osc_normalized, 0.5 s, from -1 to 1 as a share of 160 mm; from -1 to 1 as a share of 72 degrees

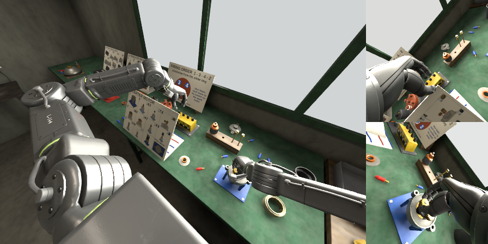R 440 21 136, 0 1 -100, 85 53 0, 14, tips 12 27 104, 20 53 105, 6 54 105, -8 36 47, -18 35 42. L 454 358 316, 0 0 -100, -98 17 0, 25, tips 13 -21 104, 20 -58 105, 5 -58 105, -8 -34 56, -18 -33 50. Base. Camera 116 54 662, 55 45 -70, 64 -77 0

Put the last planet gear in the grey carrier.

[0.000, 0.000, 0.000, 0.000, 0.000, 0.000, 0.40, -0.004, -0.094, 0.018, 0.005, 0.058, 0.009, 0.001, 0.054, 0.012, 0.000, 0.000, 0.000, 0.002, -0.006, 0.006, 0.000, 0.000, 0.000, 0.000, 0.000, 0.000, 0.38, 0.000, 0.000, 0.000, 0.000, 0.000, 0.000, 0.000, 0.000, 0.000, 0.000, 0.000, 0.000, 0.000, 0.000, 0.000, 0.000, 0.000, 0.000]
